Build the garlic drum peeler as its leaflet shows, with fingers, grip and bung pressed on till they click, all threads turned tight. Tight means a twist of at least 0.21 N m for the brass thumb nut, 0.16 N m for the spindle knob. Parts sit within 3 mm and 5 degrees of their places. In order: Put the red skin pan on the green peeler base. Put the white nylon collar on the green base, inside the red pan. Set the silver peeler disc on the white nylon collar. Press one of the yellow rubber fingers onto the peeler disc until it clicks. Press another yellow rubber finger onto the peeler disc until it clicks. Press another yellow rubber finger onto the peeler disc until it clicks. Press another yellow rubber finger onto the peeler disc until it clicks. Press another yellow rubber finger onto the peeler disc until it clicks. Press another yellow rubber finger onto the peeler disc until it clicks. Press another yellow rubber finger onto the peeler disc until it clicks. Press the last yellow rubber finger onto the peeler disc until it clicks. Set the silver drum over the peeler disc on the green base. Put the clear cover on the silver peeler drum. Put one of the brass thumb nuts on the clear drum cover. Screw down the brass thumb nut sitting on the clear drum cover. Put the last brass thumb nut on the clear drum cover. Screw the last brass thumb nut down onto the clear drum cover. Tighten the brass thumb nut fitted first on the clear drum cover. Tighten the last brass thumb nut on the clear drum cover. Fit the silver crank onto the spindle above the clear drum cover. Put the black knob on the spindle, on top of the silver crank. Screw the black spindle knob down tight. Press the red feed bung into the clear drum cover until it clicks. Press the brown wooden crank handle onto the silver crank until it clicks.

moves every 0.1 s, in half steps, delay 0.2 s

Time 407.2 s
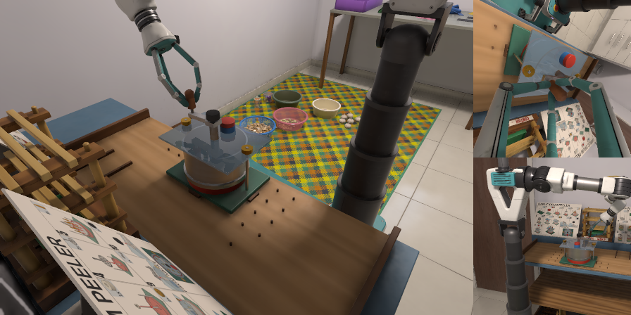C537 R471585420543579456550438439014t500490697i513506698m486507699e489490519

Rt500499500i501501500m499501500
Rt500498500i501501500m499501500
Rt500497500i502501500m499501500
R504500499503500503500t500493501i505503500m496503500
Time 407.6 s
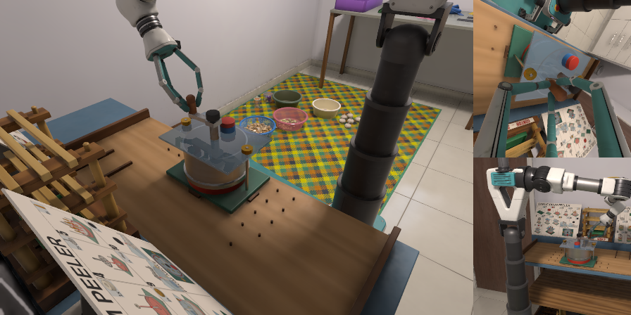C537 R471588420543579456550438439018t500489696i515507699m483508699e489491519

R507494496515500514500t500488502i507505500m494505500
R510486493530500527500t500489502
R516480488542500540500t500493501i503503500
R518476484548500548500t500497501m500501500
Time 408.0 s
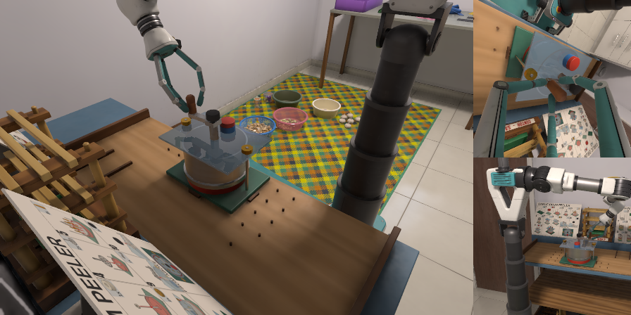C537 R471588420541582459552443437034t500478698i521511699m478512699e489491519

R517466482548500551500t500504500i494497499m506497499e483512469
R514454482546500548500t500500501i499500501m501499501
R509450486537502542500t500502500i497499500m504498500
R508454490529502533500t500499501i501501501m498501501
